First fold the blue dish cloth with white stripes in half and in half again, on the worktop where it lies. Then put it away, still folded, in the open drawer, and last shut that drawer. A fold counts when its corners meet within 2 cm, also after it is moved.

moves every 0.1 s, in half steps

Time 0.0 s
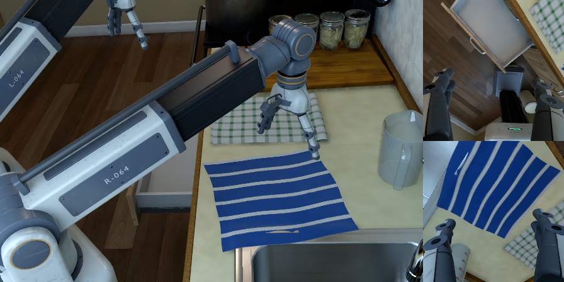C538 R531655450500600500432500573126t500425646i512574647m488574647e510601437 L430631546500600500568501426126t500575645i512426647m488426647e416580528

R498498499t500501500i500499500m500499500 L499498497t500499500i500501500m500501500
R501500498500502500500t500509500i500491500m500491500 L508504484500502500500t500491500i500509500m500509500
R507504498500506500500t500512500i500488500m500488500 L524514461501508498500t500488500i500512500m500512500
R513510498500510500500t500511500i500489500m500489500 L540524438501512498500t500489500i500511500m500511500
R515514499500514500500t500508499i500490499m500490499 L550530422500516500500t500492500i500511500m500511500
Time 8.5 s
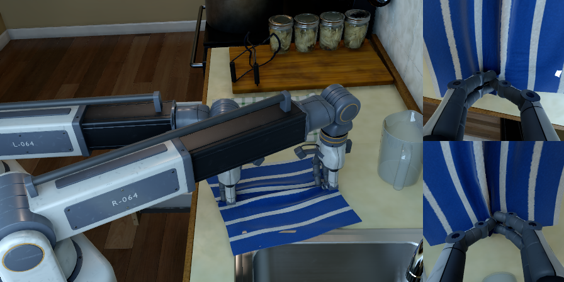C538 R554689448498600508483492598000t500496642i512508645m488508644e532629433 L496690439499600508510508401000t500502641i512496643m488495643e471630436

L499502497t500494497i500505498
R500504500503500499500 L499500497t500501500i500499500m500501500
R501502498504500499500 L499496497t500514504i500487503m500489502
R501502498506500500500 L499494497t500523505i500479504m500481503
R500500500506500500500 L498490499t500523504i500481503m500480502
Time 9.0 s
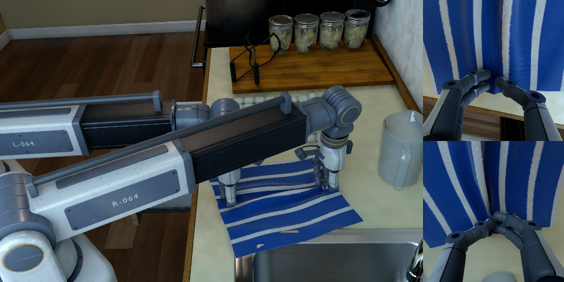C538 R554689448498599511483489598000t500496642i512508645m488507644e532629431 L496689438499600508510508401015t500515644i512483646m488483646e471629435

R498500499507500498500t500509496 L499488497498500499500t500520502m500488501
R498500499507500498500m500492497 L499488497496500499500t500514501
R498498499506500500500i500491496 L499486497496500501500t500505500
R498498499506500500500i500490496 L497486495496500501500t500498500i500499500
R498498499506500500500 L499484496496500499500t500496500
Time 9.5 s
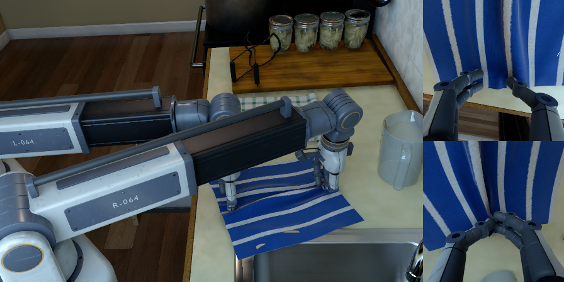C538 R554689448499599516483484597000t500496642i512508645m488507645e531630428 L496687438499600505510505401038t500530645i512475647m488475646e471627436

R498496499506500500500m500491496 L499484496496500499500t500496500
R498496499506500500500 L499484497496500499500
R498496499507500498500 L499486497496500501500
Rm500491497
hold
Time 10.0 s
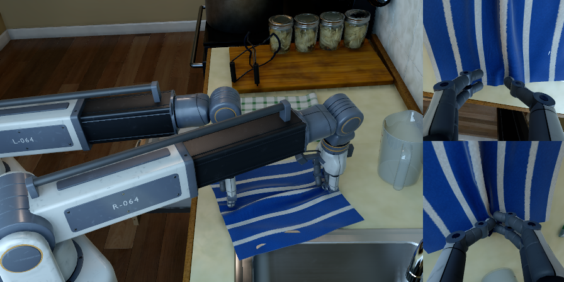C538 R554688448499598521483479596000t500495642i512508645m488507645e531630426 L496684437499600502510502401034t500526645i512475647m488475646e471624437

Rt500510495 L496498499
Ri500490496m500491496
hold
hold
R497496495511500499500 L502498494501498498500t500503500i500497500m500497500
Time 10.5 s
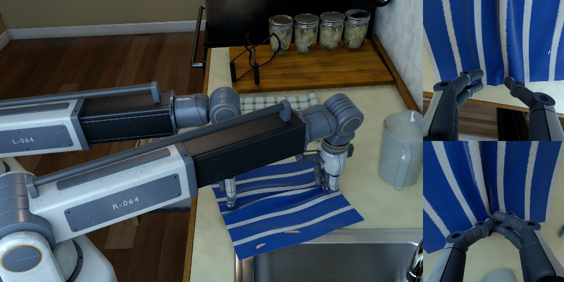C538 R554688448499598522483479596000t500495642i512507645m488507645e531630426 L496684437499600502510502401034t500526645i512475647m488475646e471624437

R498494493522500499500 L506500489499496497500
R498492489528500499500 L507500485498494499500
R497492491527500501500 L506500487500492500500
R498494493517500499500 L506500487500492500500
L506500487500494500500
